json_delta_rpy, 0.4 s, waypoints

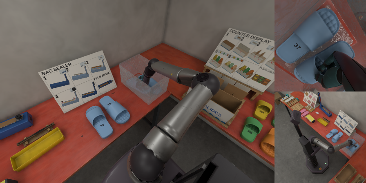R 522 -378 861, 84 20 -50, -51 -1 -86, 0, tips 16 38 124, 17 51 125, 7 45 63, -10 43 56, -22 42 51. Base. Head -42 48. Camera 0 98 1527, 50 -45 -74, -67 -74 0

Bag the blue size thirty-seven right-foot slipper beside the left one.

{"arm": {"position": {"x": -0.2, "y": 0.9, "z": -14.0}, "rotation": {"roll": 0.0, "pitch": 0.1, "yaw": 0.0}, "thumb": {"thumb_x": 5.8, "thumb_y": 21.5, "thumb_z": -9.4}, "index": {"index_x": 4.1, "index_y": -19.5, "index_z": -9.4}, "middle": {"middle_x": -0.1, "middle_y": 0.0, "middle_z": 0.8}, "ring": {"ring_x": -0.1, "ring_y": -0.8, "ring_z": 0.7}, "little": {"little_x": 0.3, "little_y": 0.1, "little_z": -0.1}}, "base": {"forward": -0.2, "left": 0.2, "turn_left": 0.0}}
